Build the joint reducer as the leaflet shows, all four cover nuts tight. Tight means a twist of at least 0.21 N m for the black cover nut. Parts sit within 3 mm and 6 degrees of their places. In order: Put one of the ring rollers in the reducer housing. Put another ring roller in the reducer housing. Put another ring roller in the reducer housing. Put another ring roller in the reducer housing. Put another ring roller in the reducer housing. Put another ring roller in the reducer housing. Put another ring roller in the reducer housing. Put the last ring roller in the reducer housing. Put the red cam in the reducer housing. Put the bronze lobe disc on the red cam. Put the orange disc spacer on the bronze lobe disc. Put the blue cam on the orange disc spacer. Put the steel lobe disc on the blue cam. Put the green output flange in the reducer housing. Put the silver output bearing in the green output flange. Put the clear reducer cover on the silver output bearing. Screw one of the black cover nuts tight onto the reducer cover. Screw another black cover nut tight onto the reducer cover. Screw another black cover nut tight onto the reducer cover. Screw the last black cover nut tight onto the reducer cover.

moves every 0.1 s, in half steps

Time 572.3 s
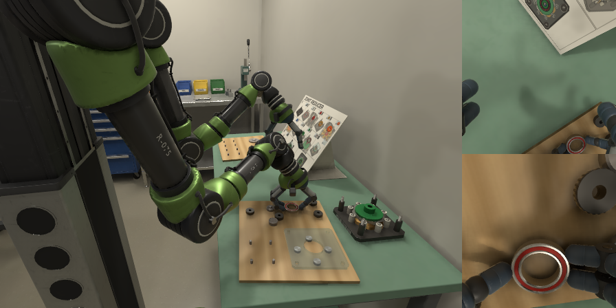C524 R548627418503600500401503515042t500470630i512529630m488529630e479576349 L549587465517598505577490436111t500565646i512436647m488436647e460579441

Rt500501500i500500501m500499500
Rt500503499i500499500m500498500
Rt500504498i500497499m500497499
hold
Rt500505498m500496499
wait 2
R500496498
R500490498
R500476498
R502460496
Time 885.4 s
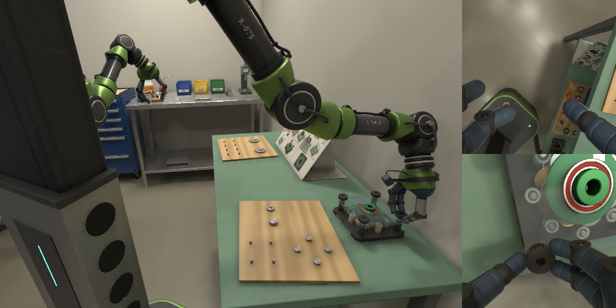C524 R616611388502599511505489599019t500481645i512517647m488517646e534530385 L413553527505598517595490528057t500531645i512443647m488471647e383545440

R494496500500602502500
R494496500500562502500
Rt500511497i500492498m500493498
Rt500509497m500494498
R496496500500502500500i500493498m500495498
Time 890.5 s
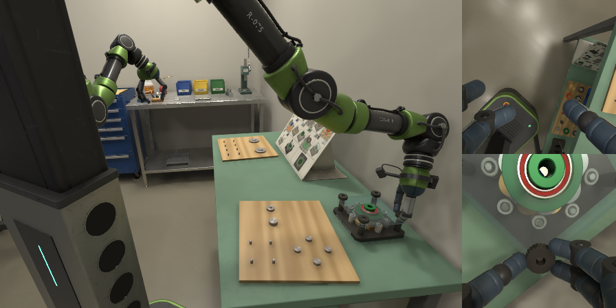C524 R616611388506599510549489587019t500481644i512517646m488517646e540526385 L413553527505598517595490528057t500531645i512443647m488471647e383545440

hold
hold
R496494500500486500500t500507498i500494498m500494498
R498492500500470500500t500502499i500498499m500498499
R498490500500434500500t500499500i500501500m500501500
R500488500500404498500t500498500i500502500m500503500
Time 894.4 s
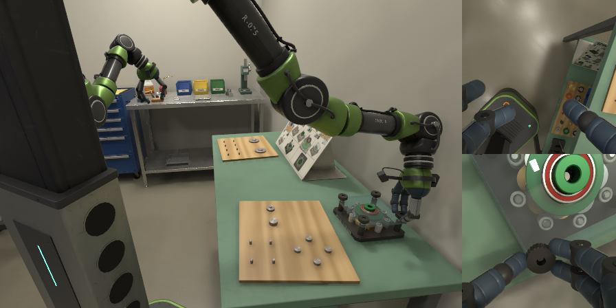C524 R616611388505599510531489594019t500482645i512517646m488518647e536528385 L413553527505598517595490528057t500531645i512443647m488471647e383545440

R496496500500564502500
hold
Rt500511496i500493497m500493497
Rt500512496i500492497m500492497
Rm500491497
R498496500500498500500t500510497i500493498m500493498
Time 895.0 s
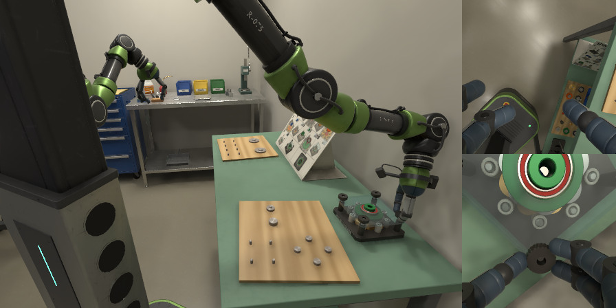C524 R616611388506599509549489587019t500482645i512518646m488518646e540525386 L413553527505598517595490528057t500531645i512443647m488471647e383545440

R498494500500488500500t500503499i500498499m500498499
R498492500500470500500t500499500i500501500m500501500
R498490500500436498500t500498500i500502500m500502500
R500490500500404498500t500497500i500503500m500504500
R498494500500382498500t500497500i500504500m500505500
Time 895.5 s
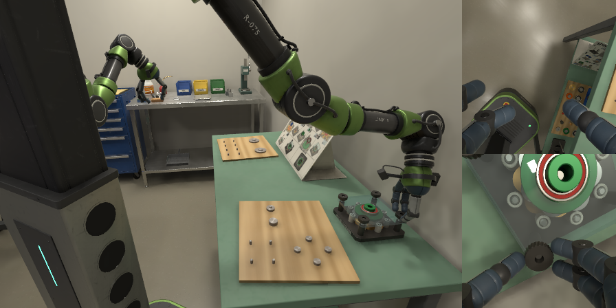C524 R616610388503599511520489597024t500478646i512520647m488520646e536529386 L413553527505598517595490528057t500531645i512443647m488471647e383545440

R500496498500374500500t500497499m500503500
R500498498498370500500
R500498498498370498500
R500500498498370496500m500501500
R498502500500372496500
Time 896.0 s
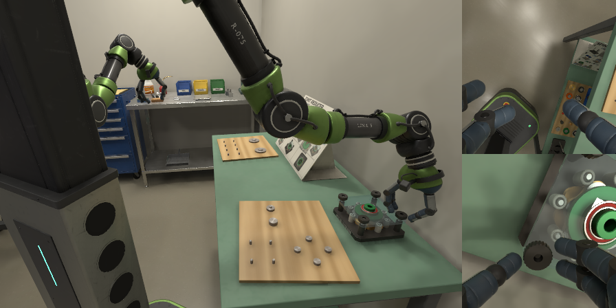C524 R617610389493599509434489574030t500475645i512523647m488523647e525536383 L413553527505598517595490528057t500531645i512443647m488471647e383545440

R498504500500378498500
R500504498500392498500
R502502498500426496500
hold
Ri500501500
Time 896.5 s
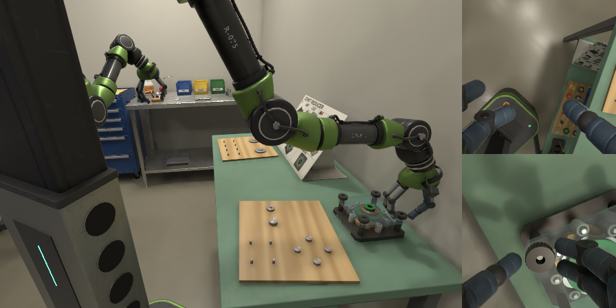C524 R617611389490600502402490516031t500475645i512523647m488524647e520538381 L413553527505598517595490528057t500531645i512443647m488471647e383545440

hold
hold
hold
Rt500504501i500495500m500495500
hold
Rt500504500i500495500m500495500
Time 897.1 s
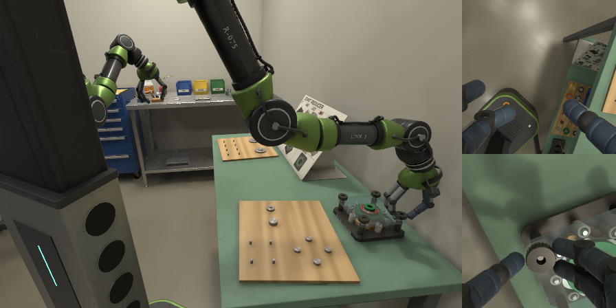C524 R617611389491600502402490515024t500478646i512520647m488520647e520538381 L413553527505598517595490528057t500531645i512443647m488471647e383545440

Rt500506500i500495500m500495500
Rt500506500i500499500m500495500
Rt500502499i500498499m500498499
Rt500506497i500494498m500495498
Rt500510496i500490497m500492497
R496498498500520500500t500512496i500490497m500491497
R496498498500556500500t500512496i500490497m500490497
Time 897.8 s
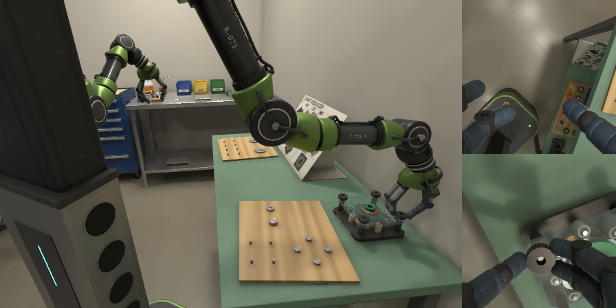C524 R617611389491600502402490517019t500481645i512518647m488518647e520538381 L413553527505598517595490528057t500531645i512443647m488471647e383545440

R494498496500592502500
R494498496500620502500
R494498496500636500500
R494498496500644500500
R494498498498646500500
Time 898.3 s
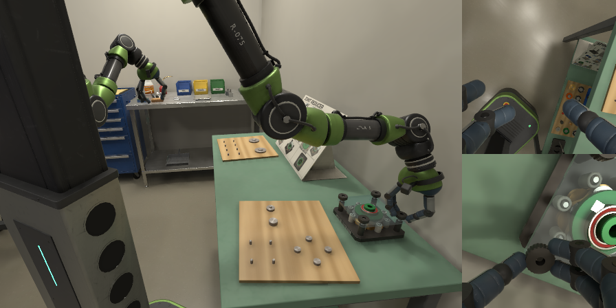C524 R617611388495599510445489583019t500481645i512517646m488517646e526535384 L413553527505598517595490528057t500531645i512443647m488471647e383545440

R494498498498646502500
R492498499498640502500
R492498501500632502500
R494496500500604502500
R494496498500562502500
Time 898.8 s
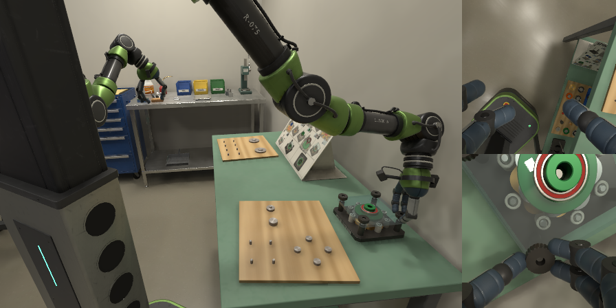C524 R616611388506599510538488592019t500481645i512517646m488517647e538527385 L413553527505598517595490528057t500531645i512443647m488471647e383545440

hold
hold
hold
hold
R496494500500488500500t500509497i500494498m500493498
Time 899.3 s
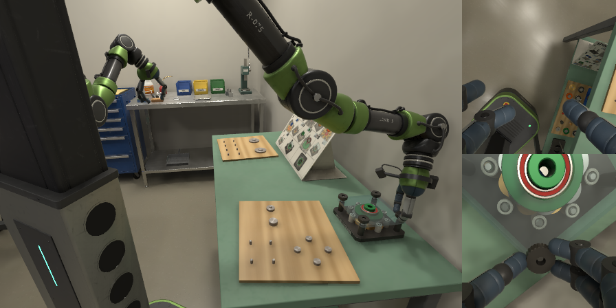C524 R616611388506599509548489587019t500481645i512517647m488517647e540526385 L413553527505598517595490528057t500531645i512443647m488471647e383545440

R496492500500470500500t500503499i500498499m500498499
R498490500500436500500t500499500i500501500m500501500
R500490500500404500500t500498500i500502500m500502500
R500490500500382498500t500497500i500503500m500503500
R500494500498372498500t500496500i500504500m500504500
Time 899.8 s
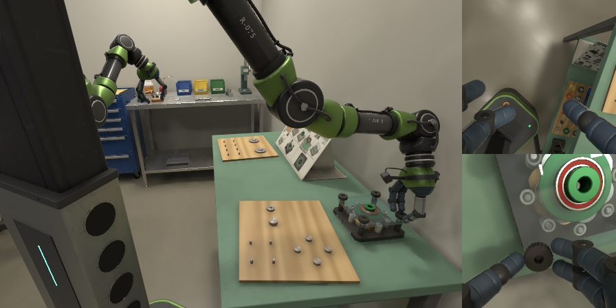C524 R616610389500599512494488599026t500477646i512520647m488520647e534530385 L413553527505598517595490528057t500531645i512443647m488471647e383545440

R500496498498370498500
R500498498498370498500
R500500498500370498500i500502500m500502500
R500502500500372498500
R500504500500378496500
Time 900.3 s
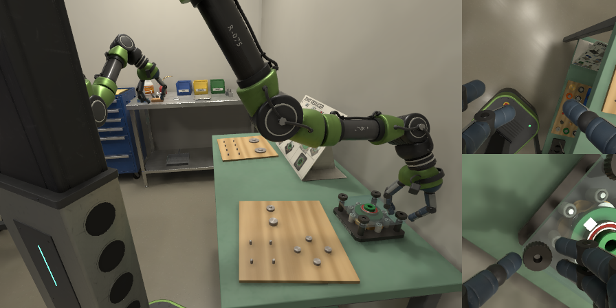C524 R616610389490599506416488553031t500475646i512523647m488524647e523537383 L413553527505598517595490528057t500531645i512443647m488471647e383545440

R500504498500392496500
R500502498500426496500
hold
R498500498500486498500
hold
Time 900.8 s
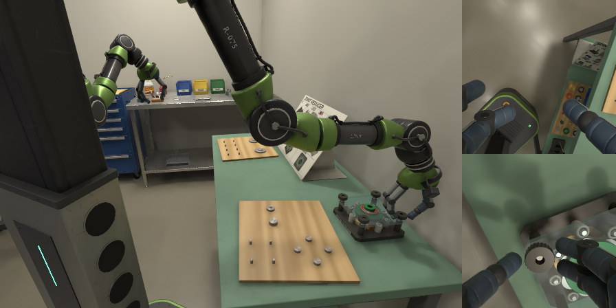C524 R617611389490600502402490514032t500475646i512524647m488524647e520538381 L413553527505598517595490528057t500531645i512443647m488471647e383545440

R498498498
hold
Rt500506500i500494500m500494500
hold
Ri500494500m500494500
Rt500501500i500494500m500494500
Rt500501499i500498499m500498499
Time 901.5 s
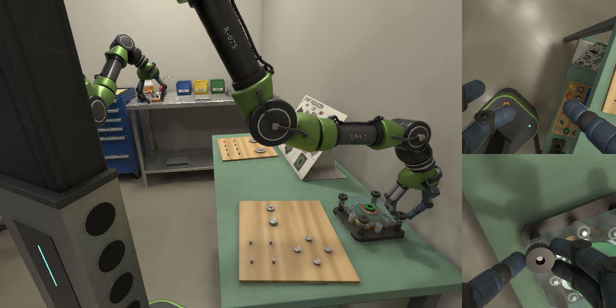C524 R617611389490600502402490514022t500479646i512518647m488518647e520538381 L413553527505598517595490528057t500531645i512443647m488471647e383545440

Rt500506498i500496498m500496498
Rt500511496i500493497m500493497
Rt500514495i500491497m500491497
R498498498500520500500i500491497
R496498498500556500500t500512496m500491497
R496498496502594500500
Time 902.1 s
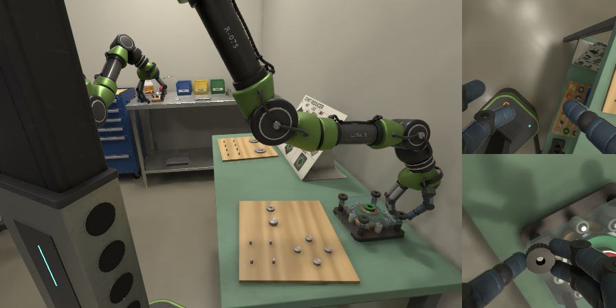C524 R617611389491599504406490532019t500481645i512518647m488517647e520538381 L413553527505598517595490528057t500531645i512443647m488471647e383545440

R494498496502620500500
R494498496500636500500
R494498496500644500500
R494498498498646502500
R494496498498646502500
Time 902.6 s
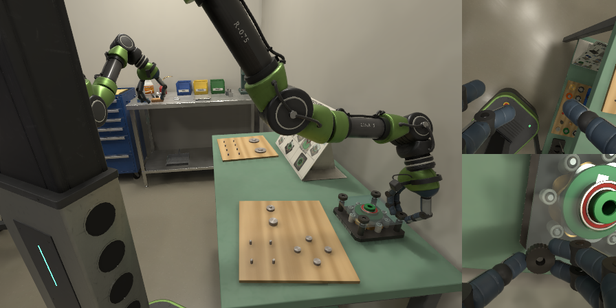C524 R617611388498599512475488596019t500481645i512517646m488517646e528534384 L413553527505598517595490528057t500531645i512443647m488471647e383545440

R494496498498640502500
R492496499500632502500
R494496498500602502500
R494496500500562502500
hold
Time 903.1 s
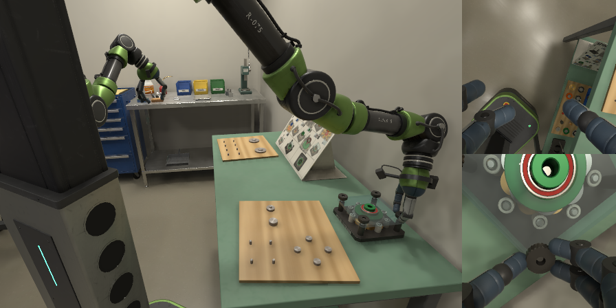C524 R616611388506599509547489587019t500481645i512517646m488517647e539526385 L413553527505598517595490528057t500531645i512443647m488471647e383545440

hold
hold
hold
R496494500500488500500t500509497i500493498m500493498
R496490498500470500500t500503499i500498499m500498499
R498490500500434500500t500499500i500501500m500501500
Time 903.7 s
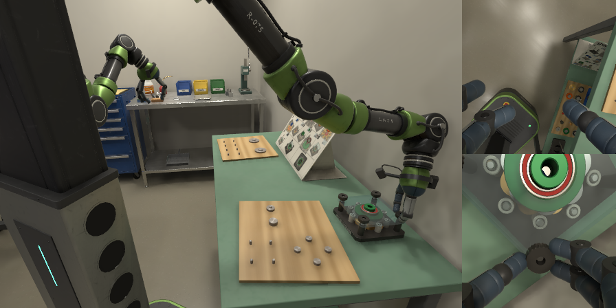C524 R616611388505599510544489589020t500481645i512518647m488517647e539526386 L413553527505598517595490528057t500531645i512443647m488471647e383545440

R498488500500402500500t500498500i500502500m500502500
R500490500500380498500t500497500i500503500m500503500
R500494498500372498500t500497500i500504500m500504500
R500498498498370498500
R502498498498370498500
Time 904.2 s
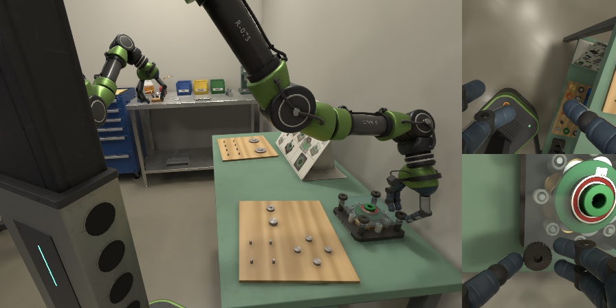C524 R616610389496599511466488593028t500476645i512522647m488522647e529533385 L413553527505598517595490528057t500531645i512443647m488471647e383545440

R502500500498370498500i500502500m500502500
R500502500500372496500i500501500
R498504500500378496500
R498504498500392496500
R500502498500426496500
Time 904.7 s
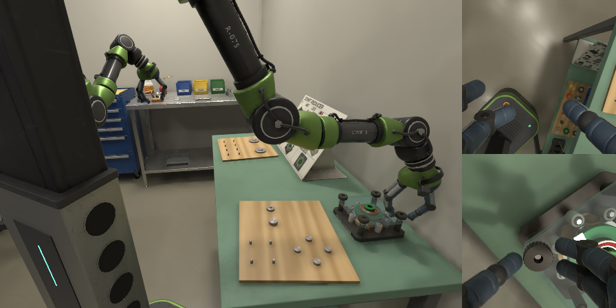C524 R617610389490599504405489531030t500476645i512523647m488523647e521538381 L413553527505598517595490528057t500531645i512443647m488471647e383545440

hold
hold
R498498498
hold
hold
Rt500505500i500495500m500494500
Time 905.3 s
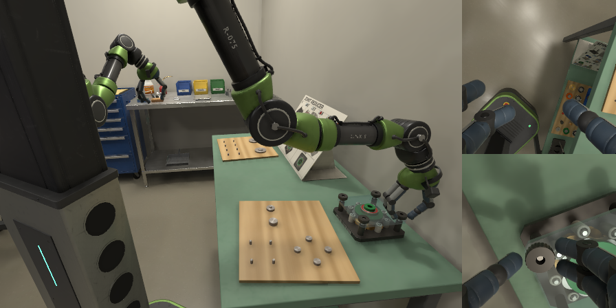C524 R617611389491600502402490515030t500476645i512523647m488523647e520539381 L413553527505598517595490528057t500531645i512443647m488471647e383545440

hold
Rt500505500i500495500m500494500
Rt500501500i500494500m500494500
Rt500499500i500494500m500499500
Rt500504499i500498499m500497499
Rt500509497i500496498m500494498
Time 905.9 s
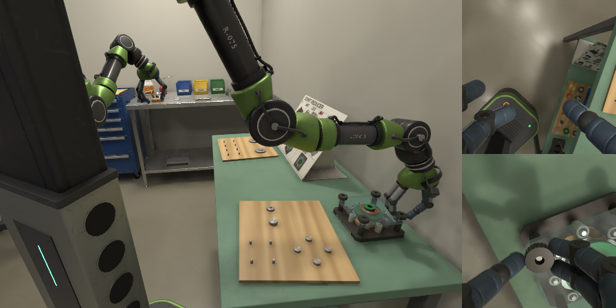C524 R617611389491600502402490515021t500479646i512518647m488517647e520539381 L413553527505598517595490528057t500531645i512443647m488471647e383545440

Rt500511496i500495497m500493497
R498498498500520500500i500494498
R498498496500556500500t500509497
R496498496500594502500i500493498m500493498
R496498496500620502500
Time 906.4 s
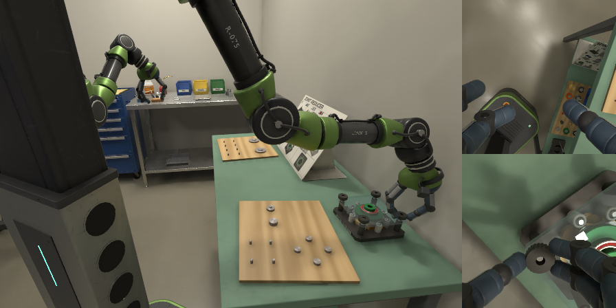C524 R617611389491599506412489547019t500481645i512517647m488517647e521538382 L413553527505598517595490528057t500531645i512443647m488471647e383545440

R494498496500636500500t500510497i500492497m500492497
R494496496500642500500t500512496m500491497
R494496496498644500500i500491497
R494496498498644500500
R494496498498640500500
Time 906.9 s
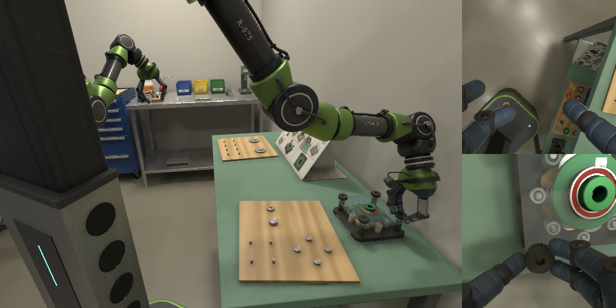C524 R616611388501599511495489599019t500481645i512517646m488516647e531532385 L413553527505598517595490528057t500531645i512443647m488471647e383545440

R494496498500632502500
R494496498500604502500
R494496498500562502500
R496496498
hold
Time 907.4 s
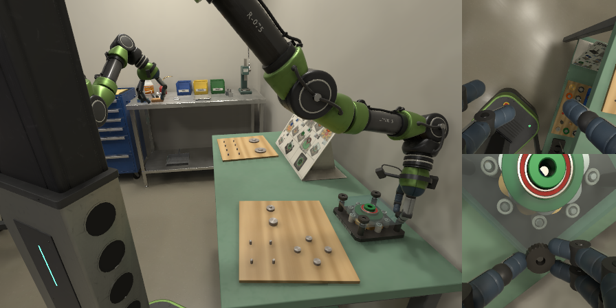C524 R616611388506599509549489587019t500481645i512517647m488517647e540526386 L413553527505598517595490528057t500531645i512443647m488471647e383545440

hold
hold
hold
hold
R496494498500488500500t500508498i500493498m500493498
R498490498500470500500t500502499i500498499m500498499
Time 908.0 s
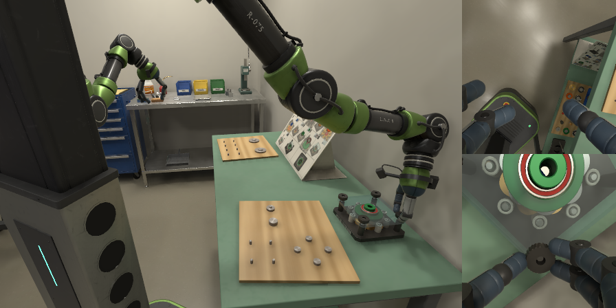C524 R616611388505599510546489588019t500481645i512518647m488517647e540526385 L413553527505598517595490528057t500531645i512443647m488471647e383545440

R498488500500436498500t500499500i500501500m500501500
R500488500500404498500t500498500i500502500m500502500
R498490500500382498500t500497500i500503500m500503500
R500494498498372498500t500497500i500504500m500504500
R500498498498370498500t500497500
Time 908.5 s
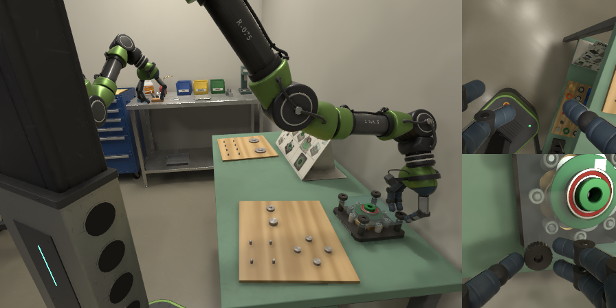C524 R616609389498599511475489596027t500477645i512522647m488521647e531532385 L413553527505598517595490528057t500531645i512443647m488471647e383545440

R502498498498370498500t500499500i500503500m500504500
R502500500498370498500
R500502500500372498500
R498504500500378498500
R498504498500392496500t500499500
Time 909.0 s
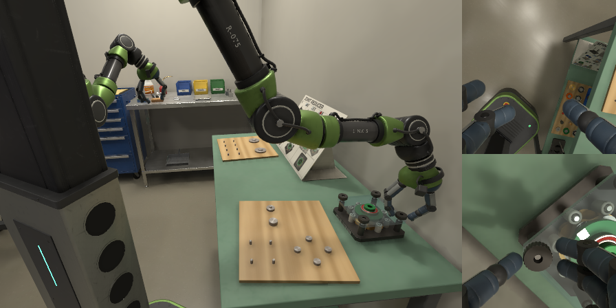C524 R616610389490599505408489538031t500476645i512524647m488524647e522537382 L413553527505598517595490528057t500531645i512443647m488471647e383545440

R500502498500426496500
hold
R500498498500486498500
hold
hold
hold
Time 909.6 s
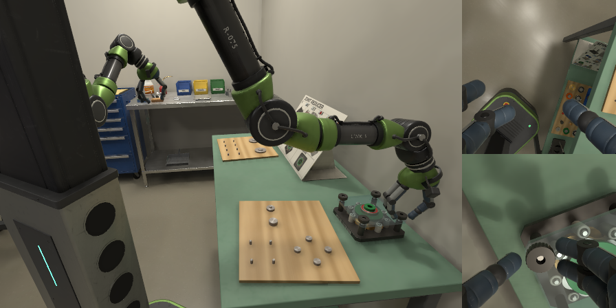C524 R617611389491600502402490514032t500475645i512524647m488524647e520538381 L413553527505598517595490528057t500531645i512443647m488471647e383545440

Rt500505500i500494499m500494499
hold
Rt500505500i500494500m500494500
Rt500505500i500495500m500495500
Rt500499500i500499500m500495500
Rt500504499i500497499m500497499
Rt500509497i500494498m500495498
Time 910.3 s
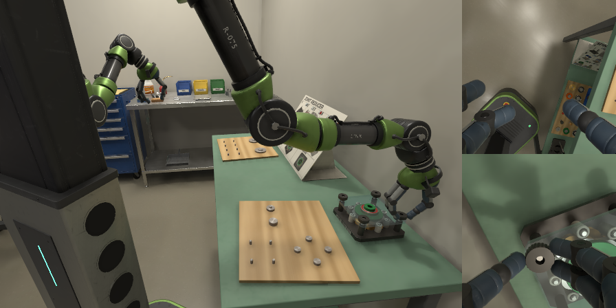C524 R617611389490600502402490515021t500480646i512518647m488518647e520538381 L413553527505598517595490528057t500531645i512443647m488471647e383545440

Rt500513495i500491497m500492497
R498498498500520500500m500492497
R496498498500556500500t500512496i500491497m500491497
R496498498502594500500m500490497
R494498496502620500500
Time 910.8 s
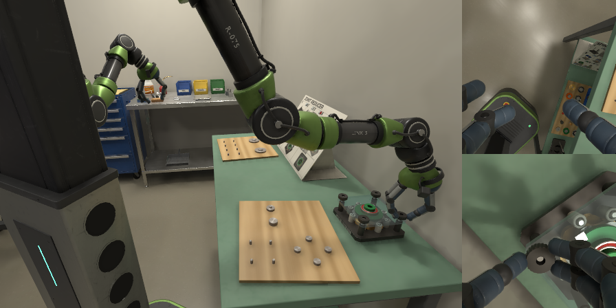C524 R617611388491599506412489547019t500481645i512517646m488517647e521538382 L413553527505598517595490528057t500531645i512443647m488471647e383545440

R494498496500636500500
R494498498500644500500
R494498498498646500500
R494498498498646502500
R494498498498640502500
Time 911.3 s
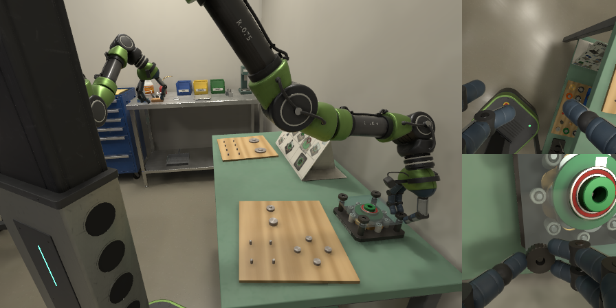C524 R616611388501599512495489599019t500481645i512517646m488517647e531532385 L413553527505598517595490528057t500531645i512443647m488471647e383545440

R494496498500632502500
R494496498500604502500
R496496498500564502500
hold
Rt500510497i500493498m500492497
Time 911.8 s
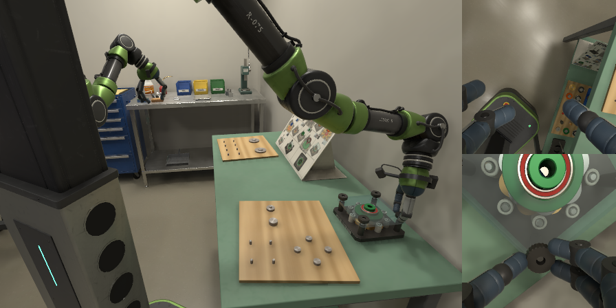C524 R616611388506599509549489587019t500481645i512517646m488517647e540526385 L413553527505598517595490528057t500531645i512443647m488471647e383545440

Rt500508497i500494498m500493497
hold
R498496500500498500500t500506498i500495498m500495498
R498494500500486500500t500502500i500498500m500498500
R498492500500470500500t500499500i500501500m500501500
R498492498500436500500t500498500i500502500m500502500
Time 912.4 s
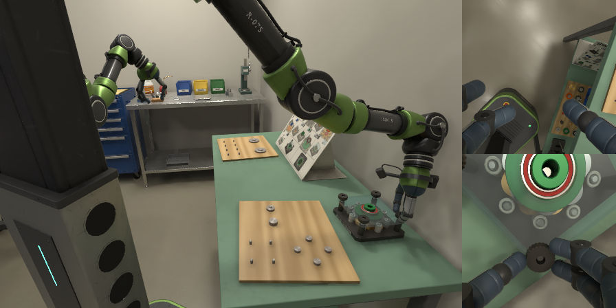C524 R616611388505599510543489590021t500480646i512518647m488519647e539526386 L413553527505598517595490528057t500531645i512443647m488471647e383545440

R500492500500404498500t500497500i500503500m500503500
R498494500500382498500t500496500i500504500m500504500
R500494500498374498500
R500496498498372498500t500499500i500503500m500503500
R500498498498370498500
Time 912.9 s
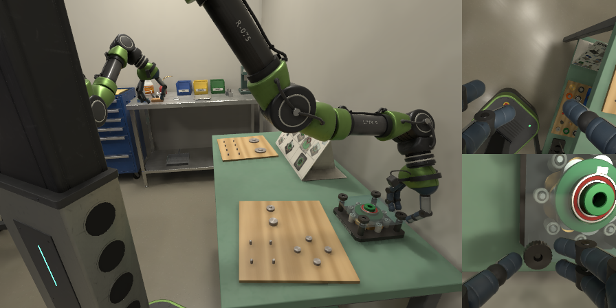C524 R616610389497599511466489593030t500475646i512523647m488523647e529533385 L413553527505598517595490528057t500531645i512443647m488471647e383545440

R500500498498370498500
R500502498500370498500
R500504500500378498500
R500504498500392496500t500499500
R500502498500426496500
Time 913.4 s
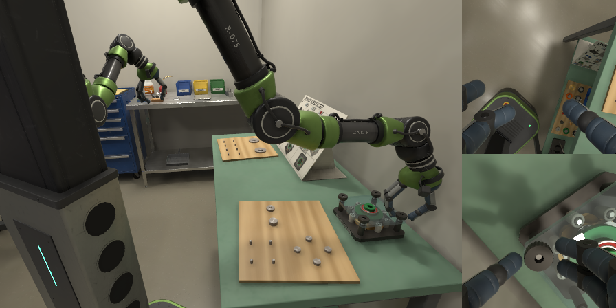C524 R617610389490599504406489531031t500476646i512524647m488524647e521538381 L413553527505598517595490528057t500531645i512443647m488471647e383545440

hold
hold
hold
hold
hold
Rt500505500i500494500m500494500
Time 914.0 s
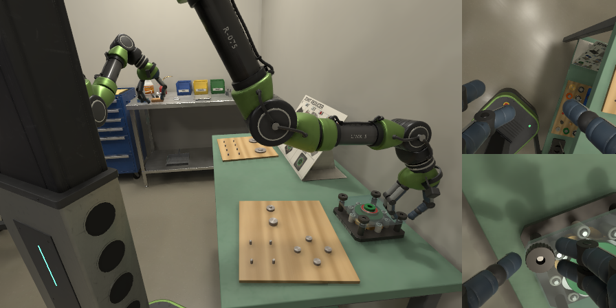C524 R617611389490600502402490515031t500475646i512524647m488524647e520538381 L413553527505598517595490528057t500531645i512443647m488471647e383545440

hold
Rt500505500i500494500m500494500
Rt500505500i500494500m500494500
Rt500501500i500497500m500499500
Rt500505498i500496498m500496498
Rt500509496i500493497m500493497
Rt500513495i500490496m500490496
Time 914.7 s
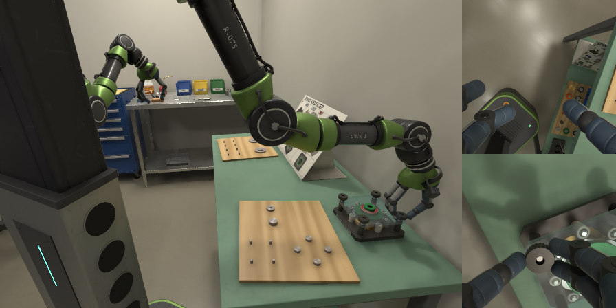C524 R617611389490600502402490515020t500480645i512517647m488518647e520538381 L413553527505598517595490528057t500531645i512443647m488471647e383545440

R498498500500520500500
R498498498500556500500
R496498498500594500500t500511496
R496496498500620500500
R496498498500636500500
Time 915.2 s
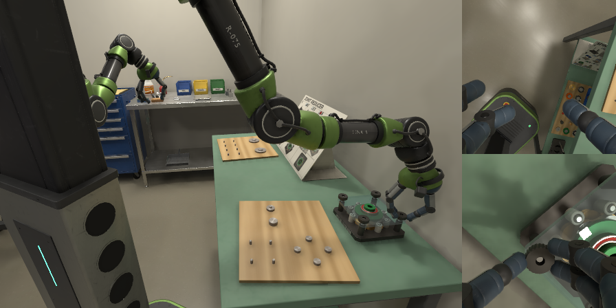C524 R617611388491599507417489555019t500481645i512516646m488517646e523537382 L413553527505598517595490528057t500531645i512443647m488471647e383545440

R496496498500642500500
R496496498500646500500
R496496498498646500500
R494496498498642502500
R496496498498632502500
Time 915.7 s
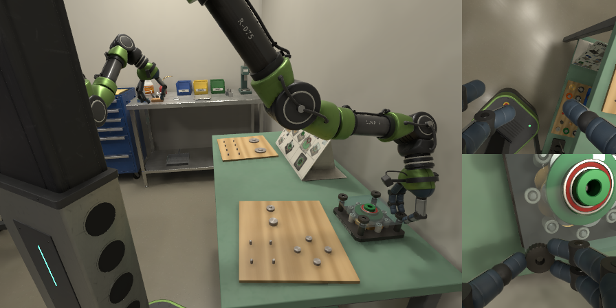C524 R616611388502599511505489599019t500481645i512516646m488517646e534530385 L413553527505598517595490528057t500531645i512443647m488471647e383545440

R494496498500604502500
R498496498500564502500i500494498m500490497
hold
Ri500496499m500487496
hold
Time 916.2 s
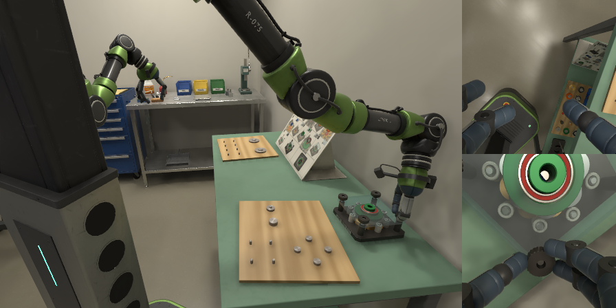C524 R615611389505599509548489587017t500481645i512513646m488519647e540526386 L413553527505598517595490528057t500531645i512443647m488471647e383545440

hold
R504494496500488498500t500508498i500498499m500490497
R504492496500470498500t500503499i500499499m500497499
R506490498500434498500t500499500i500501500m500501500
R506490498500400498500t500498500i500502500m500502500
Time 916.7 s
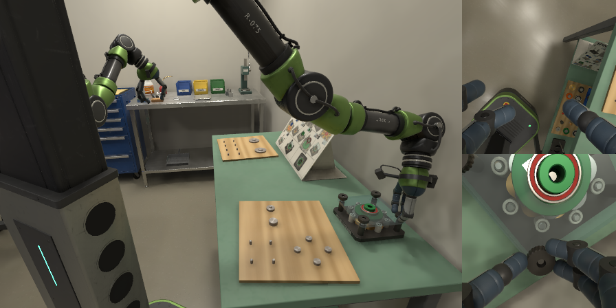C524 R616611388504599510535489593020t500480645i512515646m488520647e538527386 L413553527505598517595490528057t500531645i512443647m488471647e383545440

R506492498500378498500t500497500i500502500m500503500
R502494498500368500500t500497500i500502500m500504500
R500496500498366500500i500501499
R498498500496364496500t500499500i500501499
R498500500491364489500i500504500
